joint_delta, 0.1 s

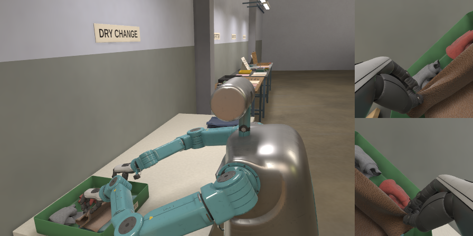R joints 86 24 -89 84 21 -61 79, 692 -96 900, 36 0 -93, 93 0 36, 0, tips 15 37 124, 22 52 126, 6 52 126. L joints 73 23 -71 83 13 -63 65, 694 108 890, 37 0 -93, -93 1 -37, 1, tips 15 -41 123, 20 -58 126, 4 -57 125. Torso joints 250. Base. Camera -24 900 1539, 35 -90 -26, -93 -35 -5

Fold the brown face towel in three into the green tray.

R495503499512500491502500t504529486i497479490m499490495 L497501500509506484500499t503477489i500519492m501509496 B500500500
